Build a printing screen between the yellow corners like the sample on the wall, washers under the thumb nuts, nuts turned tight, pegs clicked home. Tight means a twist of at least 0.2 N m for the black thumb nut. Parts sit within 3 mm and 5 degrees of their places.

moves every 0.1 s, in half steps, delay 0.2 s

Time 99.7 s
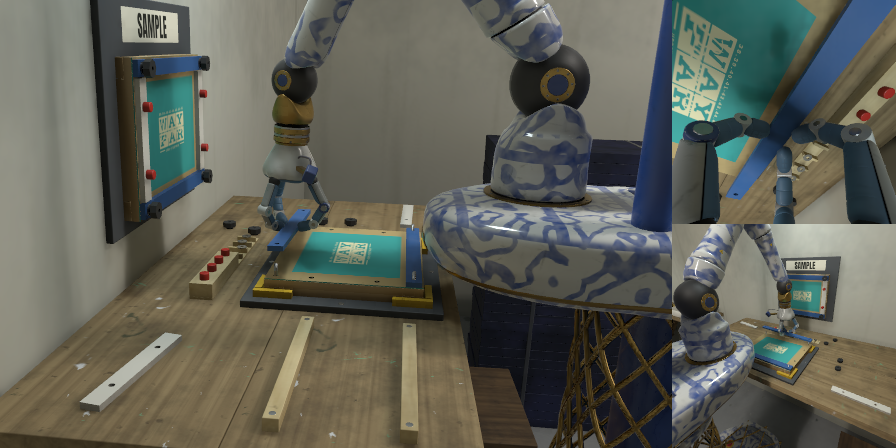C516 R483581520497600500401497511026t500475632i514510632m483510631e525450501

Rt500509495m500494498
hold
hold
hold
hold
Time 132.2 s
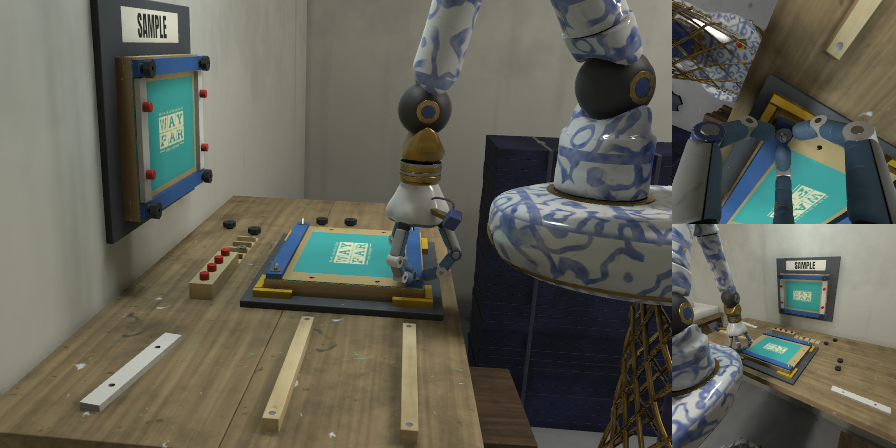C516 R532587481500600501401500511023t500481632i517509633m483509633e559447483

R479466517500526500500
R458472532500548500500
R441478546500568500500
R431482557502582500500
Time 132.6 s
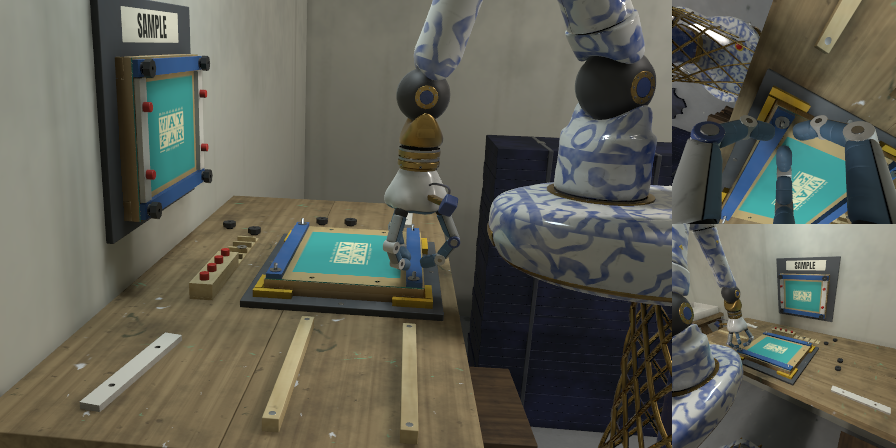C516 R531582483500600501402500520024t500480632i517510633m483510633e563444484

R426488560502588500500e471522488
R426492560500588500500e464528488
R426496560500588502500
R426498560502588502500
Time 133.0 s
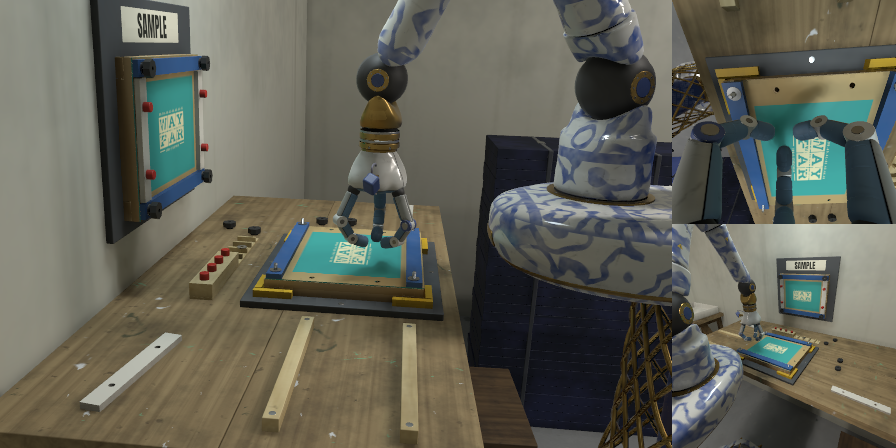C516 R516578494501600501429500571024t500480632i517510633m483510633e559447484

R426500560502588502500
R427502560500588502500
R427502560500588502500
R427504558500588502500
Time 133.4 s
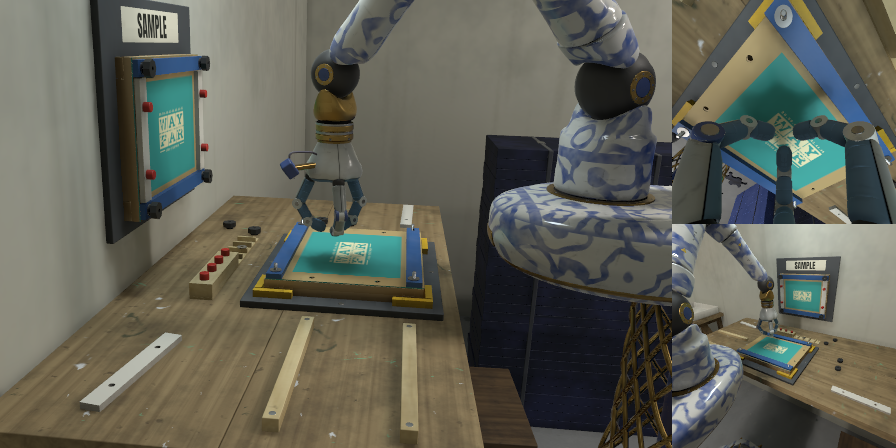C516 R500577508502600501489499599024t500480632i517510633m483510633e549455482

R427508558500588502500
R427512560500588502500
R426514560502588502500
R426518560502588502500
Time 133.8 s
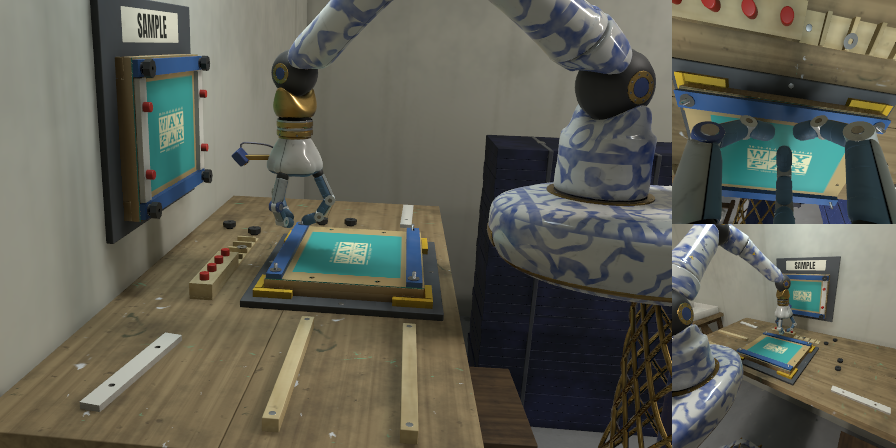C516 R484578521502600501554499584024t500480632i517510633m483510633e538468483

R429526557500586502500
R434532554500580502500
R452536540500558502500
R472536523501534504500
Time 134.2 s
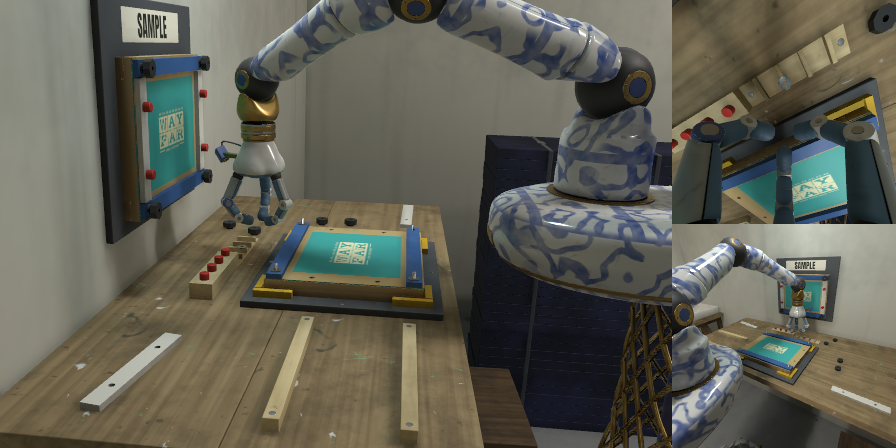C516 R468582534503600501594497533024t500480632i517510633m483510633e527485491

R488522509501514504500
R497506503500504502500
R500500500
hold
